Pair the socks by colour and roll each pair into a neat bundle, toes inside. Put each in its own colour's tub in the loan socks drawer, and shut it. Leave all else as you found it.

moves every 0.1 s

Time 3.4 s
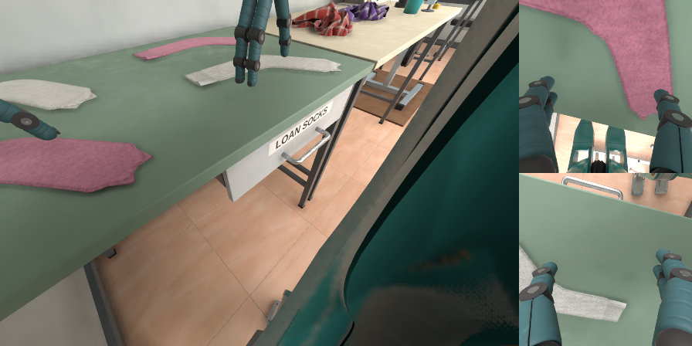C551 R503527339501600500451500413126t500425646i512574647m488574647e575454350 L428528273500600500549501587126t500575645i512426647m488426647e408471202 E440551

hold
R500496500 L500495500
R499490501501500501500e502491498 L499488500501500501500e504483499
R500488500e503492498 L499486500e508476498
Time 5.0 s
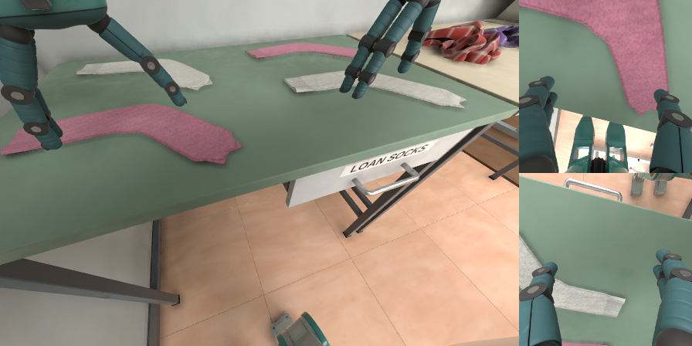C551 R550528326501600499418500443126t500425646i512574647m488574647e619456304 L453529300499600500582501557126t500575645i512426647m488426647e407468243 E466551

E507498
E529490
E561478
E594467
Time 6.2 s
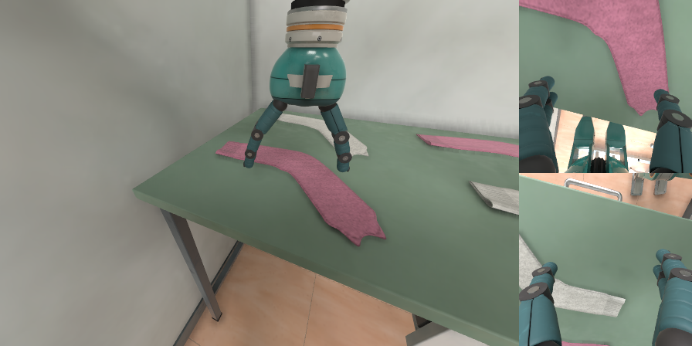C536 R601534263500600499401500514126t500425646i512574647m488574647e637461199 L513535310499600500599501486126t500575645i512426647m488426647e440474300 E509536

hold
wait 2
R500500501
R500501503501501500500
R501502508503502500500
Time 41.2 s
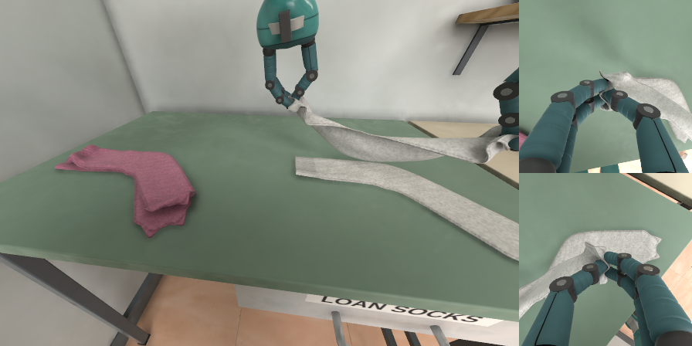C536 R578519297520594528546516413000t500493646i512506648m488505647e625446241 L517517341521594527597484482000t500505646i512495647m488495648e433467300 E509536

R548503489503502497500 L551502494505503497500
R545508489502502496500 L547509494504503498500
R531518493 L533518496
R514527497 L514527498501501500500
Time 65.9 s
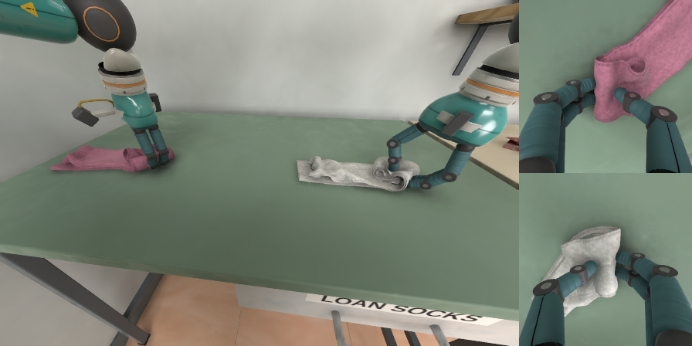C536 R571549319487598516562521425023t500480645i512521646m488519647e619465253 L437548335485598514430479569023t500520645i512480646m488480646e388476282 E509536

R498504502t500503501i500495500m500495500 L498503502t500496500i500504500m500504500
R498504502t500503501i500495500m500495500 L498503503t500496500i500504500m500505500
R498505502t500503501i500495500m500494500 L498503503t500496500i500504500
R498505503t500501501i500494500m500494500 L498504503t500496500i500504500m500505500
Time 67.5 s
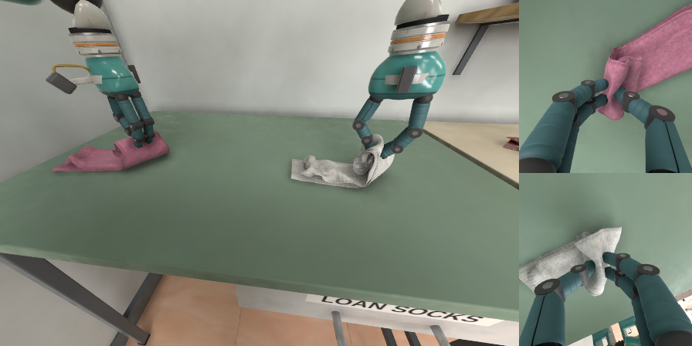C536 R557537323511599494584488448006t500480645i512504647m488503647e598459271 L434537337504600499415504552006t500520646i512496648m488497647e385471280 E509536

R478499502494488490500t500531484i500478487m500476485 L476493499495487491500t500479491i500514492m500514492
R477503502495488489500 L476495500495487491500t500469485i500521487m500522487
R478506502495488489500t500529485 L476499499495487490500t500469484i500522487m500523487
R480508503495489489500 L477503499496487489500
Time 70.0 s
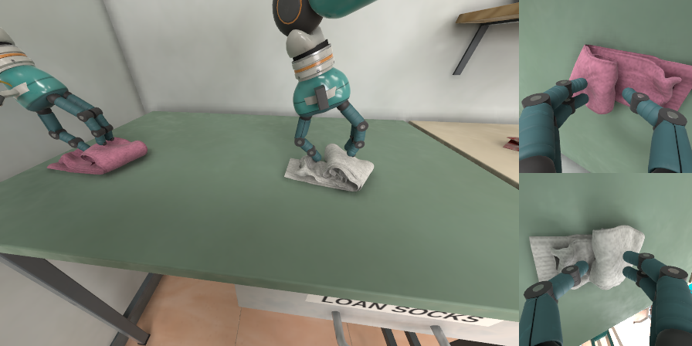C536 R535541327540592495590460483045t500468645i512531647m488531646e567462282 L406540337540592500409540505045t500531645i512468646m488470646e371471265 E509536

R510471496505502516500 L510471501502502516500t500499500
R512478495504505516500 L514478501503505517500
R513488494503508516500 L516487501502509517500
R514493494504509516500 L518492502502510516500
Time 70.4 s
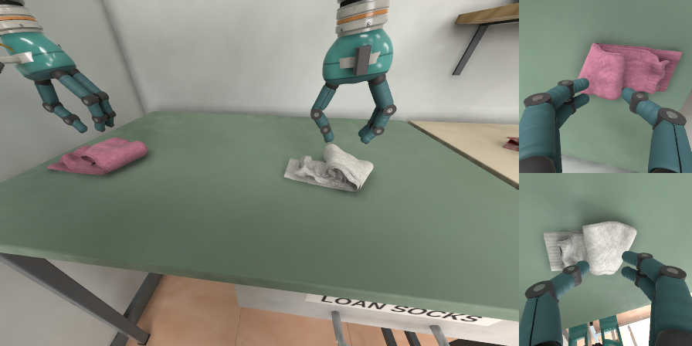C536 R540530325514599500596486475042t500470645i512529647m488529646e587456277 L411529337514599502402513514043t500530645i512471646m488471646e374465269 E509536

R516493493504510516500 L521493503502510516500
R518493492504510516500e540498476 L522493502502510516500
R518494492504509515500 L521494502502510515500
R515495493503508513500 L518495502502508513500
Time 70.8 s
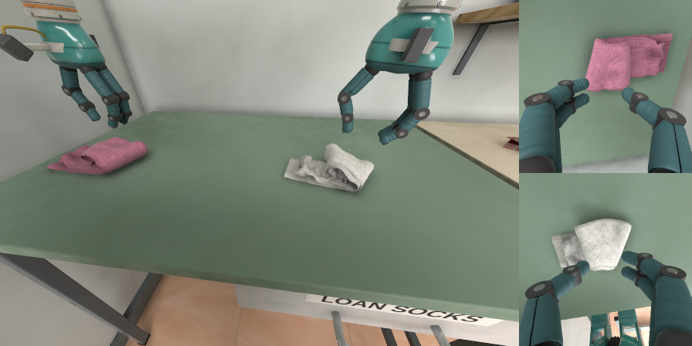C536 R546527321491599507591511461042t500470645i512529647m488529646e604456266 L420526339490599505405489528042t500530645i512471646m488471646e381464276 E509536

R511497495502506510500 L514497501501506510500
L507499500500503505500
hold
L499500500500500500500
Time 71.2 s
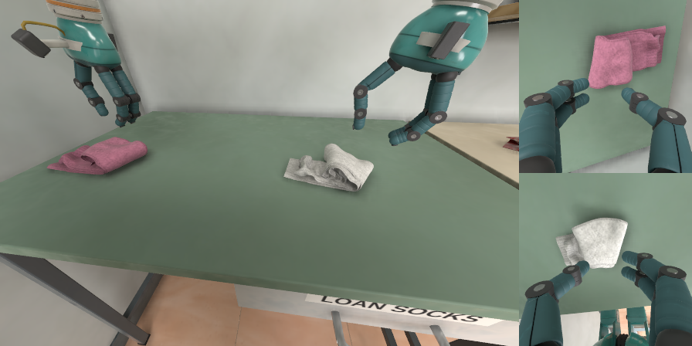C536 R549526320483598509588520456042t500470645i512529647m488529646e610456262 L423525339481598507408480533042t500530645i512471646m488471646e384465280 E509536

R500500500
R501502500500501500500 L500502499500501500500
R501510500500504501500 L500510497500503500500
R500519500500508500500 L498519495500506500500
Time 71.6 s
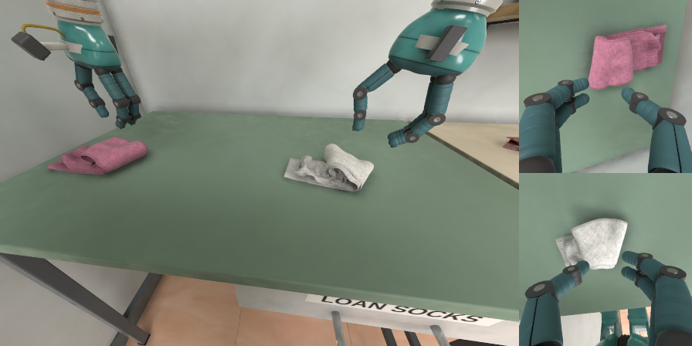C536 R549528320482598510586520454042t500470645i512529647m488529646e610457261 L423527339481598507409480535042t500530645i512471646m488471646e384465280 E509536

R500527499500512500500 L497527493500509500500
R500530499500514500500 L497530493500511500500
R500529500500513500500 L498530493500510500500
R499526500500509500500 L498526495500507500500
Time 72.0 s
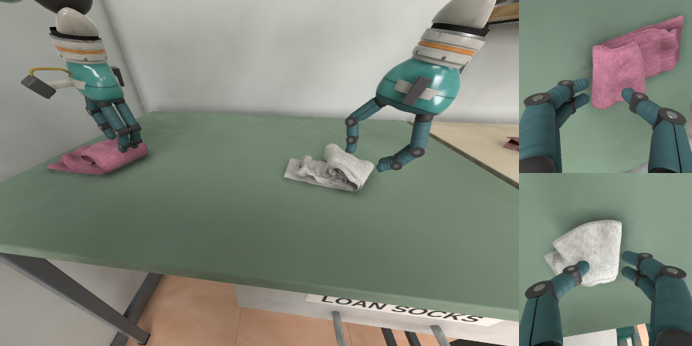C536 R549540320485598512576520439042t500470645i512529647m488529646e610463262 L422539336482598510415480548042t500530645i512471646m488471646e382470277 E509536

R499522501500505500500 L498522498
R499517501 L499517500
R499513501 L499513501
R500510500 L499509501
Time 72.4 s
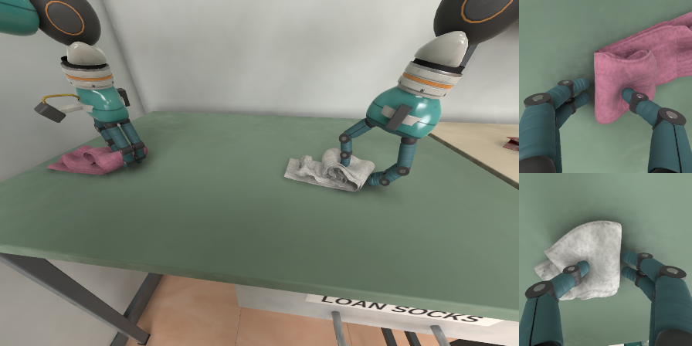C536 R549548320485598513574520435042t500470645i512529647m488529646e609467263 L421547335483598510416480550042t500530645i512471646m488471646e382473277 E509536

hold
R501505500 L500503500
hold
hold
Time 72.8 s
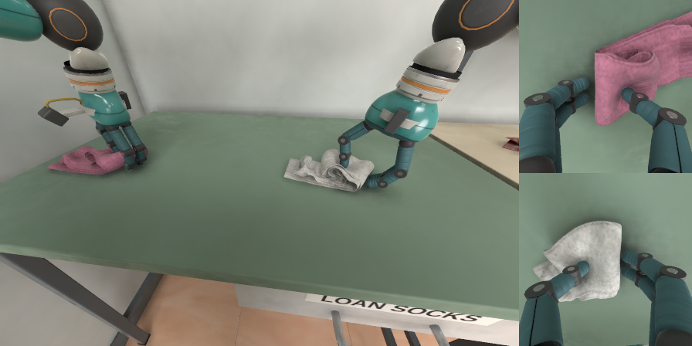C536 R549548321484598514573521435042t500470645i512529647m488529646e609468263 L421548336482598511416479550042t500530645i512471646m488471646e382474277 E509536

Ri500499500
R500504501t500504501i500495500m500495500 L499502501t500496500i500504500m500504500
R499504502 L498503502
R498505502i500495500 L497503502m500504500
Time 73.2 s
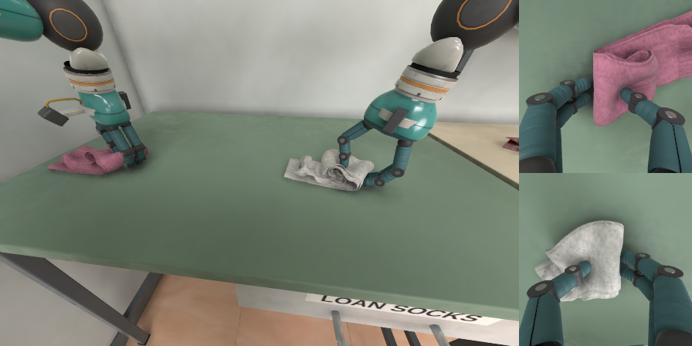C536 R548548321484598514573521436035t500473645i512526647m488525646e608468264 L421548336482598511416479550037t500528645i512474646m488474646e382474277 E509536

R498505502t500504500i500495500m500496500 L497503502t500496500i500504500m500504500
R499505502t500504500i500495500m500496500 L497503502i500504501m500504501
R498506502t500504500i500495500m500496500 L497503502t500497501m500504501
R498506502i500495500m500496500 L497503502t500497501i500504500m500505500
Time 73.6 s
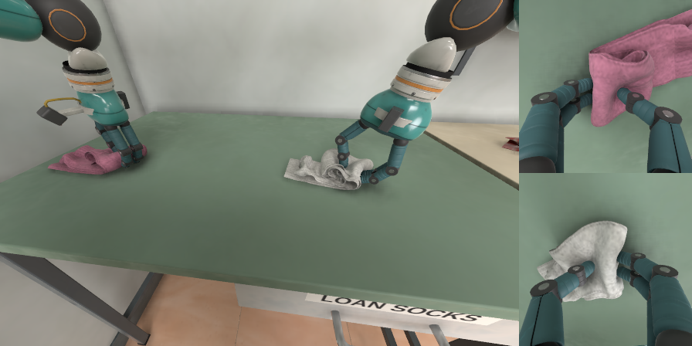C535 R547548322484598514573522436026t500478644i512521647m488522646e607468264 L420547337482598511416479550029t500524645i512477647m488477647e382474277 E509536

R499506502t500503501i500495500m500496500 L497504502t500497501i500506500m500506500
R499507502t500502501i500495500m500496500 L497504502t500497501m500506500
R498507502t500502501i500495500m500495500 L496505502t500497501i500505500m500506500
R498507502t500502501i500495500m500495500 L496505503t500497501i500506500m500506500
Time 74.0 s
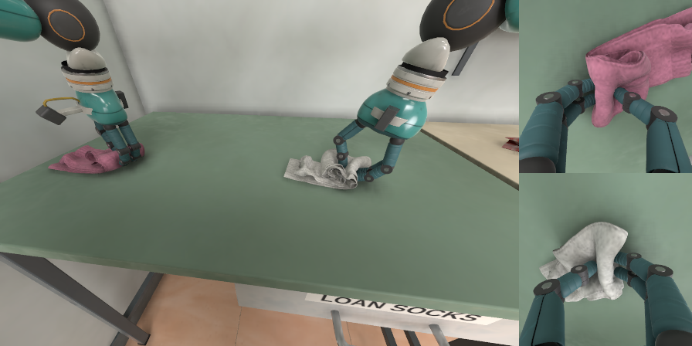C535 R546548323484598514573522436018t500482644i512516647m488518647e606468265 L419547337482598511416479550020t500519645i512482647m488483647e382474277 E509536

R498507503t500502501i500494500m500495500 L496505503t500496501i500506500m500506500
R498508503t500497502i500494500m500495500 L496506502t500497501i500506500m500506500
R498508502i500494500m500494500 L496506502t500501500i500507499m500507499
R498508502i500493499m500494499 L496506502i500508499m500507499
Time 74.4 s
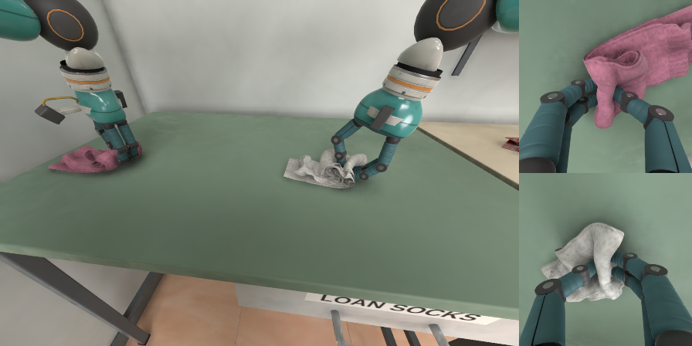C535 R545548324484598514573521436013t500483644i512512648m488515647e605469266 L418547338482598511416479550014t500517645i512485648m488488647e381474277 E509536

R499507502i500492499m500493499 L497505502499500499500i500508499m500507499
R501501500497499497500i500492499m500493499 L501499501498499497500t500502501i500508499m500507499e500495501
R503494499495497494500i500493499 L506491500496497494500t500502501i500508499m500507499
R505485499493496492500i500493499m500494500 L511483500495496492500i500508498m500507499
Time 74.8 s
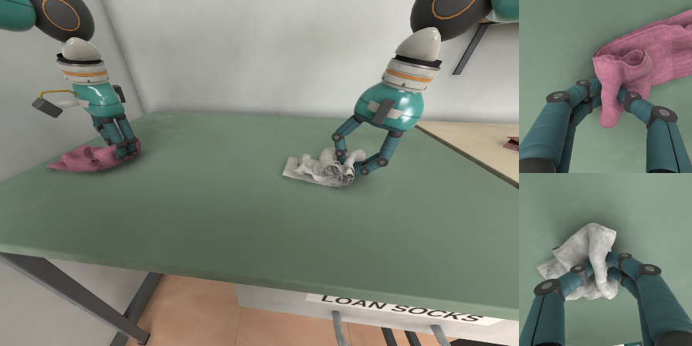C536 R546546323489599510576515437011t500479646i512506647m488509647e604467267 L419544338487599507414486549013t500522646i512491648m488494647e381471277 E509536

R506477498493495491500i500494499m500494500e489480508 L514477500495495491500i500508499m500507499
R507476498493494490500m500494500 L516475499495493489500i500507499
R507480498492493489500m500493499 L517478499495492488500i500506499
R506482499492492489500t500508497i500494497m500495497 L516482500494491487500t500487496i500509496m500509496
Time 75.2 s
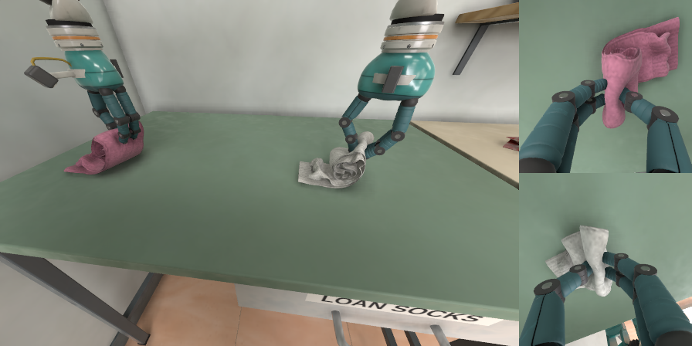C536 R550536322504600499583496444007t500478646i512502647m488503647e599460271 L427534337504600500408504540010t500524646i512496648m488497647e382469277 E509536

R505484500492492488500t500520492i500486493m500487493 L515485500494491487500t500476490i500516491m500517491
R501486499491491487500t500529486i500479488m500481488 L511487499494490486500t500467484i500522486m500523486
R495490499492491487500t500530485i500478487m500480488 L502491497495490486500m500523486
R486495500493492487500 L488496496496490486500
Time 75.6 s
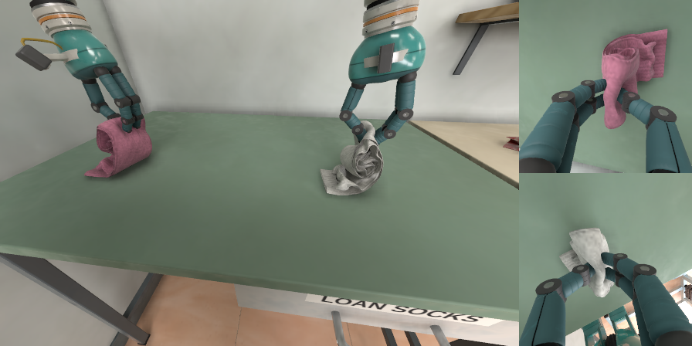C536 R549530322523597489586474457002t500483645i512501646m488502646e588456276 L430529336525597494407526525005t500519645i512496647m488498647e380469276 E509536

R478500500494492487500t500528486 L477501495496491486500
R472506501494492487500 L469506495497491486500t500472486
R471510502495492488500 L466511496498491487500
R475515502496493491500 L469515497498493490500
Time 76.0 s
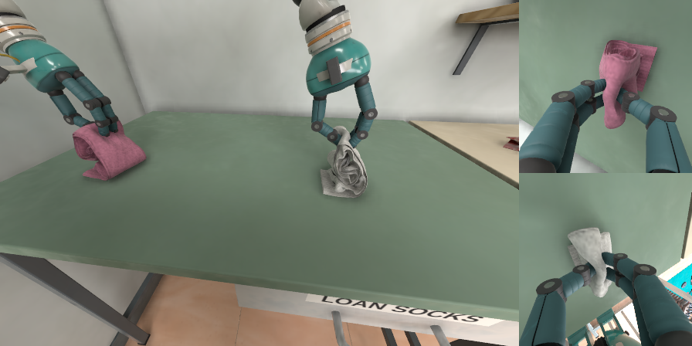C536 R538533323542589485584455470001t500483645i512501647m488502646e569458282 L418531334545589495411545511005t500519645i512496647m488498647e373470267 E509536

R480517503498495494500 L476517498499495494500
R484520503499496496500 L482519500499496496500
R486521504499497497500 L485521501499496496500
R489520504499497497500 L488520500499496497500
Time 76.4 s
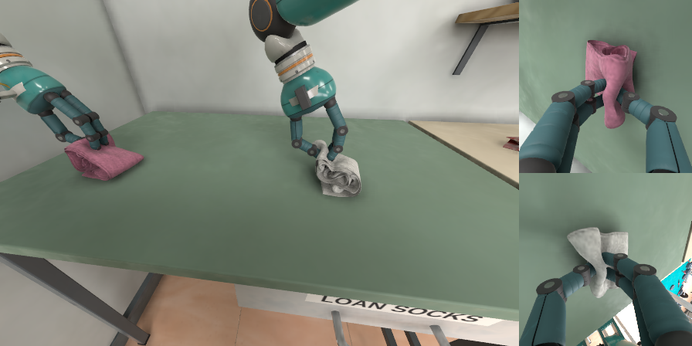C536 R532540324548587486583450475001t500483645i512501647m488502646e555465283 L410538334550586496414551506005t500519645i512496647m488498647e371474264 E509536

R491516503499498497500 L491516500500497498500
R495509501500499499500 L495509501
hold
hold
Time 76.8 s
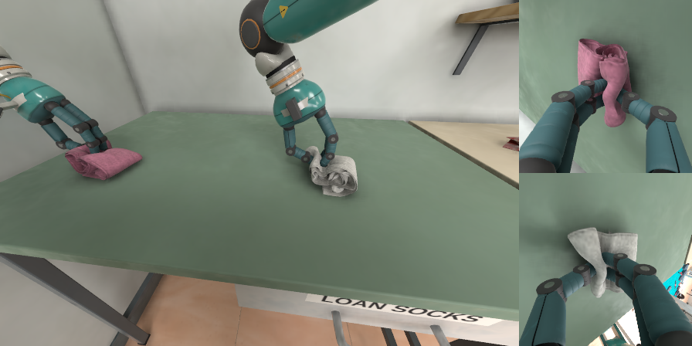C536 R530544325550585486582448477001t500483645i512501647m488502646e550468283 L408542335552585498415552504005t500519645i512496647m488498647e371476264 E509536

hold
hold
R498500501500500501500t500526486 L498501500500500501500t500473487i500522488m500522488
R496499502500500502500t500512495i500495496m500497497 L496500501500500502500t500488496i500504497m500504497
R495499503501500503500t500482502i500530503m500530503 L495499501500500503500t500522505i500467505m500466505
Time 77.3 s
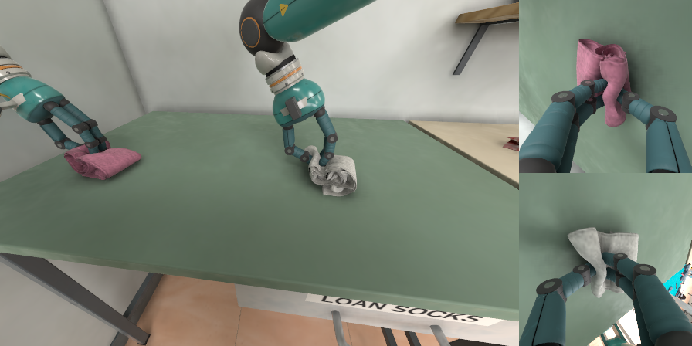C536 R529543325549586486583449477002t500483645i512501647m488503646e550468283 L407542335551586498414551504005t500519645i512495647m488498647e371475264 E509536

R495499503502500504500t500460502i500554501m500548502 L494499501501500504500t500542502i500448502m500440500
R495499502502500504500t500455500i500553500m500548501 L495499501501500505500t500550499i500440498m500440499
R496497501502500505500t500469499i500534498m500534498 L497497501501500505500t500535496i500453493m500460496
R499490500502500507500t500488498i500517497m500519497 L499490500501500507500t500516497i500478495m500481496
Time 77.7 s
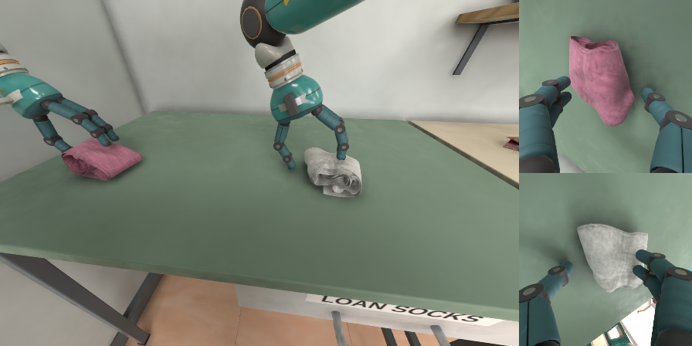C536 R527543326543589489586455475090t500443646i512552648m488550648e552467283 L405541335545589499411545504106t500563646i512439648m488440649e371473264 E509536

R500482500503500509500i500507498m500509498 L501482500501500509500i500494498m500494498
R498475500504499512500m500504499 L503473504502500513500i500502500
R495474499505497513500 L506470510502500516500
R495482499503491508500 L511475523504501516500t500499500
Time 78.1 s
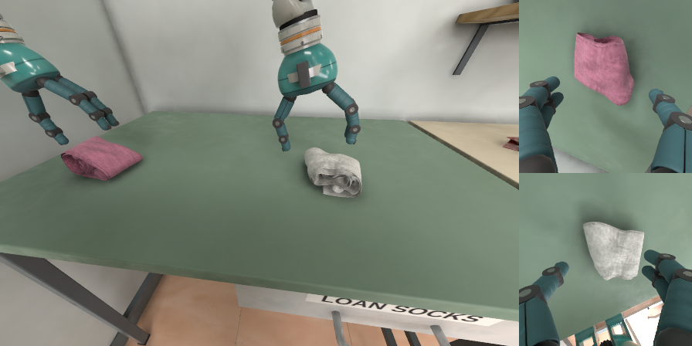C536 R525533326528596496593472475100t500441645i512558646m488558647e565459283 L406531337527596502404527505117t500568645i512433646m488434647e371466265 E509536

R496494499501484501500 L516483536505502515500
R495498500500481498500 L518488543505502514500
R496498501500481498500 L519490543505502514500
R496498500501481499500 L520490543505502515500
